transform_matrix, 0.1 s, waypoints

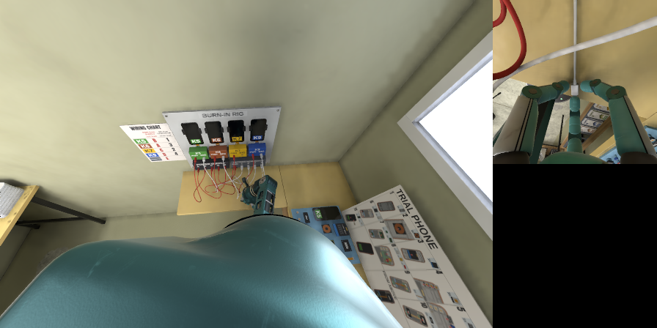R 393 114 20, -3 -4 -100, 31 -95 3, 23, tips 0 -19 153, 17 10 153, -18 10 153. Base. Head 22 57. Camera 94 26 909, 50 20 -84, 37 -93 0
matrix: 0.952 0.306 -0.033 0.393 0.304 -0.952 -0.040 0.114 -0.044 0.028 -0.999 0.020; gripper: 0.023; thumb: 0.000 -0.019 0.153; index: 0.017 0.010 0.153; middle: -0.018 0.010 0.153
base: 0.000 0.000 0.000
head: 0.383 1.000

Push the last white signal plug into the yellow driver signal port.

matrix: 0.951 0.306 -0.033 0.393 0.305 -0.952 -0.040 0.112 -0.044 0.028 -0.999 0.017; gripper: 0.021; thumb: 0.000 -0.019 0.152; middle: -0.017 0.010 0.152
head: 0.365 1.000
